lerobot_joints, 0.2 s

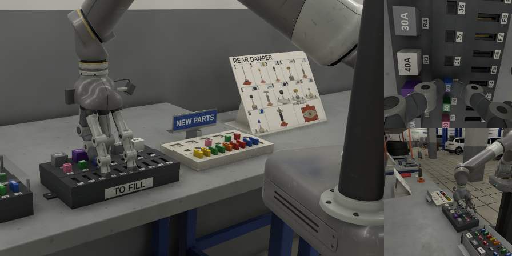R joints -68 51 -47 89 21 73 152, 535 366 934, -5 -1 -100, -95 -31 5, 4, tips 0 -15 174, 30 95 176, 0 13 177, -30 95 176. Torso joints 778. Camera -499 547 1317, 89 -35 -29, -35 -94 4
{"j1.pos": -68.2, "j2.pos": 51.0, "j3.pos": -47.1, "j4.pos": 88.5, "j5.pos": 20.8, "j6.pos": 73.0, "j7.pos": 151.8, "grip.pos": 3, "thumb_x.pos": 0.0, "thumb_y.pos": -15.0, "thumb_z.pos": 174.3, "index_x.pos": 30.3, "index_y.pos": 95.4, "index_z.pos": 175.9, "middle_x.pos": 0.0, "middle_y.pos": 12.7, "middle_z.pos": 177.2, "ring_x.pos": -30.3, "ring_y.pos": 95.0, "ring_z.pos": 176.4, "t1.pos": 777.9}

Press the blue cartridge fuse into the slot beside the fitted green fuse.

{"j1.pos": -68.3, "j2.pos": 50.9, "j3.pos": -47.2, "j4.pos": 88.5, "j5.pos": 20.8, "j6.pos": 73.1, "j7.pos": 151.8, "grip.pos": 0, "thumb_x.pos": 0.0, "thumb_y.pos": -16.0, "thumb_z.pos": 173.8, "index_x.pos": 30.3, "index_y.pos": 95.8, "index_z.pos": 175.8, "middle_x.pos": 0.0, "middle_y.pos": 12.7, "middle_z.pos": 177.3, "ring_x.pos": -30.3, "ring_y.pos": 94.9, "ring_z.pos": 176.5, "t1.pos": 778.2}
